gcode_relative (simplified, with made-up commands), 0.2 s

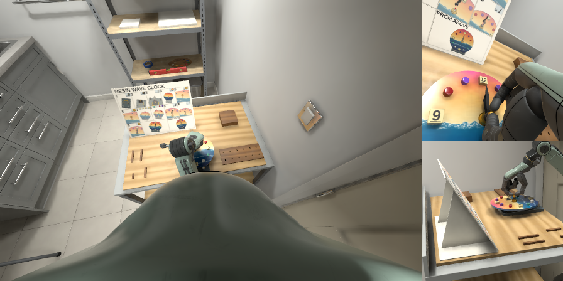R 493 78 83, 0 0 -100, 94 -34 0, 0, tips 21 42 130, 24 67 132, 8 54 76, -13 52 67. Base. Camera 100 -2 788, 53 -2 -85, -4 -100 0

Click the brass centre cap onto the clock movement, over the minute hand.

G91 G1 X-0.2 Y0.2 Z1.9 A0.0 B0.0 C0.0 S0.5
M100 (index) -0.2 1.6 -0.3
M100 (middle) 0.0 0.0 -1.1
